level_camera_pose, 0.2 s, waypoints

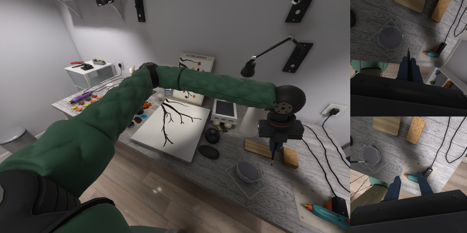R 605 376 212, -10 99 13, 99 9 9, 40. L 377 398 274, 30 95 -12, 87 -32 -37, 7. Base. Head 21 41. Camera 1396, 0 66 75, 100 1 0
R651594303490599513599509509040 L594600318530595488587468463007 B500500500 E500500

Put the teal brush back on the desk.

R646596304485598517596510525040 L595601318540590484583457465000
